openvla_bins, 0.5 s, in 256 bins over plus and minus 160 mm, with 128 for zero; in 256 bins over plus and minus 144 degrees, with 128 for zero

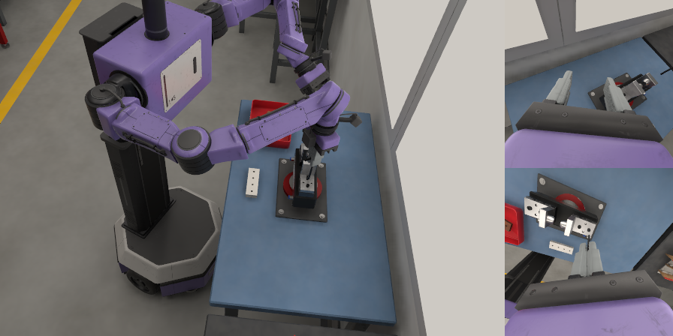R 167 -23 1188, -7 64 76, 44 71 -56, 4. L 241 -196 1360, 57 81 12, -66 55 -52, 60. Base. Camera 1980, 7 -64 -76

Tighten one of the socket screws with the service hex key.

127 130 130 128 127 126 1 128 128 128 128 128 128 162 128 128 128
